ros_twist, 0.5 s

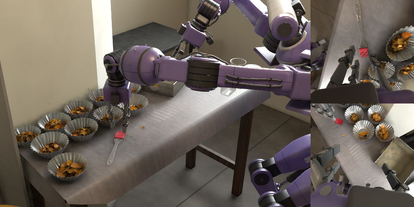R 534 -189 209, 48 7 -87, 4 -100 -6, 128. L 754 48 79, 0 0 -100, 100 -10 0, 36. Camera 641 1348 930, -1 -86 -51, -100 1 0

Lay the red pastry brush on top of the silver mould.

right_twist: {linear: {x: 0.000, y: 0.001, z: 0.001}, angular: {x: 0.00, y: 0.00, z: 0.00}}
right_gripper: {position: 0.128}
left_twist: {linear: {x: 0.021, y: 0.116, z: -0.079}, angular: {x: 0.00, y: 0.00, z: -0.14}}
left_gripper: {position: 0.036}
